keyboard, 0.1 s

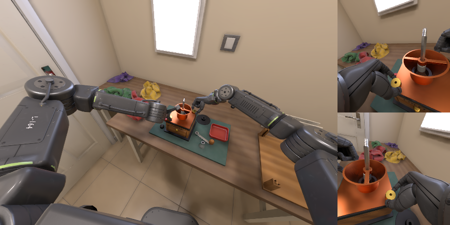R 147 445 461, -37 90 -21, -45 2 89, 10, tips 14 22 104, 13 54 105, 5 36 58, -8 34 52, -17 33 47. L 4 444 411, 42 90 14, 33 -1 -94, 10, tips 12 -23 104, 13 -55 106, 5 -37 56, -8 -34 51, -18 -33 46. Base. Camera 573, 0 70 71, 100 0 0

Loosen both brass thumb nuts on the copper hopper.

R> w1 q4 x10 thumb 0 -1 1 index 0 2 1 L> q4 x10 thumb 0 1 0 index 0 -1 0 middle 0 0 -1
